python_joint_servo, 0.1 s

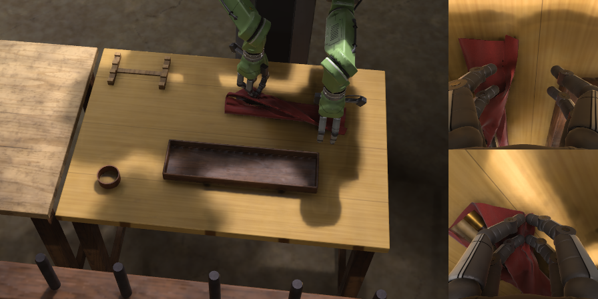R joints -30 -20 31 85 141 117 27, 355 -39 17, 1 0 -100, -81 59 0, 0, tips 19 -4 148, 18 11 148, -18 10 148, -18 -5 148. L joints -1 -4 36 66 139 120 -40, 495 190 50, 0 0 -100, 100 -1 0, 78, tips 18 48 147, 18 -46 147, -18 -47 146, -18 47 147. Torso joints 745. Base. Camera 1654 54 1589, -56 -8 -83, -13 99 -1
right.servo_j([-0.526, -0.353, 0.538, 1.483, 2.454, 2.042, 0.468])
right.gripper.move(0.000)
right.move_thumb(0.019, -0.004, 0.148)
right.move_index(0.018, 0.011, 0.148)
right.move_middle(-0.018, 0.010, 0.148)
right.move_ring(-0.018, -0.005, 0.148)
left.servo_j([-0.016, -0.076, 0.627, 1.146, 2.434, 2.090, -0.701])
left.gripper.move(0.078)
left.move_thumb(0.018, 0.048, 0.147)
left.move_index(0.018, -0.046, 0.147)
left.move_middle(-0.018, -0.047, 0.146)
left.move_ring(-0.018, 0.047, 0.147)
torso.move(0.745)
base.move(0.000, 0.000, 0.000)

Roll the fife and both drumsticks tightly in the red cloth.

right.servo_j([-0.526, -0.371, 0.558, 1.500, 2.435, 2.076, 0.449])
right.move_thumb(0.019, 0.007, 0.142)
right.move_index(0.018, -0.007, 0.140)
right.move_middle(-0.018, -0.007, 0.140)
right.move_ring(-0.018, 0.011, 0.139)
left.servo_j([-0.016, -0.078, 0.629, 1.147, 2.433, 2.092, -0.702])
left.move_thumb(0.018, 0.048, 0.146)
left.move_index(0.018, -0.047, 0.147)
left.move_middle(-0.018, -0.046, 0.146)
left.move_ring(-0.018, 0.048, 0.146)
